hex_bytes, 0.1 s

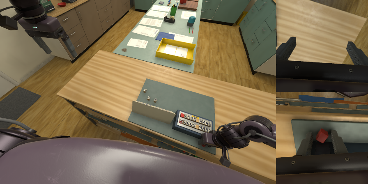R 365 629 79, 0 100 0, -97 0 24, 40. L -320 264 375, 0 100 0, -98 0 19, 110. Base. Camera 662, 0 83 56, 100 0 0

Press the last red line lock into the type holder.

800800800800800800D6A800800800800800800000800800800
